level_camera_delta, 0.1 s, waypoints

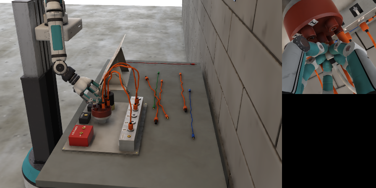R -205 701 1427, 76 64 -8, 64 -77 -7, 14, tips 0 -17 143, 12 -3 146, 10 11 143, -10 10 143, -11 -4 146. Base. Camera 832, 0 42 91, 100 0 0

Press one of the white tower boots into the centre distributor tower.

R500511500500499501486t500520487i464511468m479475474r520474473l535512468 B500500500
